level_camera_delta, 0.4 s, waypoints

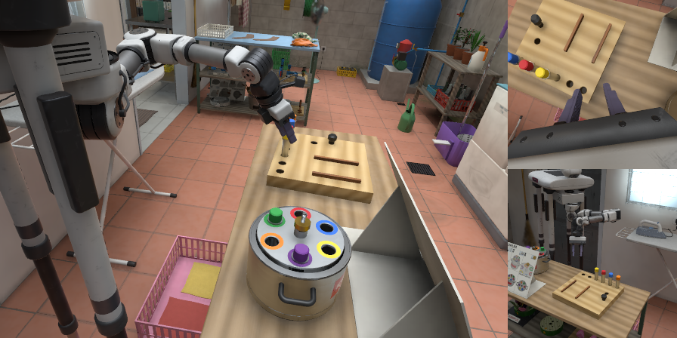R 121 380 814, 46 87 19, 41 -2 -91, 40. Base. Camera 570, 4 52 85, 100 -7 0

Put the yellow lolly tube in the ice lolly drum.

R506523636501470502500 B500500500
